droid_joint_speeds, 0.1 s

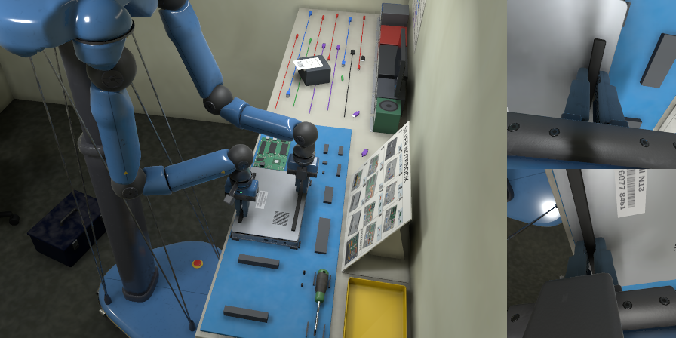R joints -25 -9 110 0 -101 -64, 350 -90 54, 0 0 -100, 100 -1 0, 11. L joints -21 19 76 0 -95 -70, 520 49 55, 0 0 -100, 100 -1 0, 12. Torso joints 806. Base. Camera 618 -1194 1259, -15 73 -67, 98 19 -1

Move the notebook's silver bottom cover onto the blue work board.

[-0.01, 0.01, 0.03, 0.00, -0.04, 0.01, 0.94, 0.01, 0.00, 0.04, 0.00, -0.04, -0.01, 0.93, -0.001, 0.000, 0.000, 0.00]
